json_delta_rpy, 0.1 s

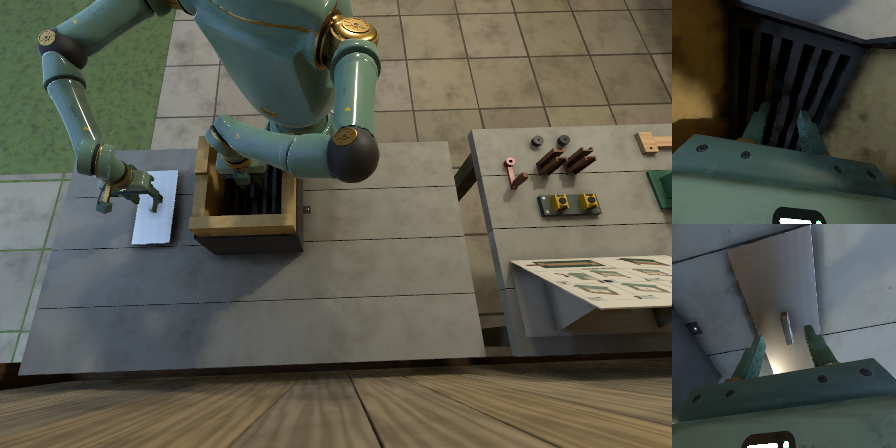R 563 -154 791, 0 1 -100, 52 -85 -1, 55. L 403 109 853, 1 0 -100, -51 86 -1, 40. Base. Camera 657 497 1645, -31 -16 -94, -47 88 0

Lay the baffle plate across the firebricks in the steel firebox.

{"right": {"position": {"x": 0.0, "y": 0.7, "z": -8.1}}, "left": {"position": {"x": -0.1, "y": -0.1, "z": 20.8}}}
